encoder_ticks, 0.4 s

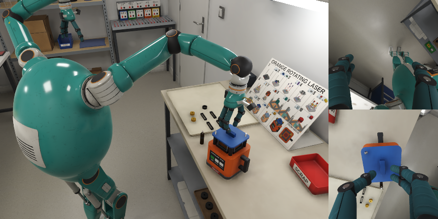R joints 114 40 107 90 66 83 -85, 248 -644 206, -6 0 -100, -94 33 5, 31, tips 0 -25 145, 12 24 146, -12 23 147. L joints 129 94 -79 114 -51 111 -36, 300 300 391, 0 0 -100, 0 -100 0, 126, tips 0 75 145, 12 -74 147, -12 -74 147. Torso joints 483. Base. Camera -486 -869 772, 67 49 -55, 57 -82 -3
3342,2507,3265,3075,2801,2990,1081,31,0,-25,145,12,24,146,-12,23,147,3516,3118,1150,3341,1468,3308,1637,126,0,75,145,12,-74,147,-12,-74,147,483,0,0,2048

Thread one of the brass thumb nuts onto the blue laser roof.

3384,2386,3276,3151,2800,2987,1046,34,0,-26,145,12,25,146,-12,25,147,3516,3118,1150,3341,1468,3308,1637,126,0,75,145,12,-74,147,-12,-74,147,483,0,0,2048
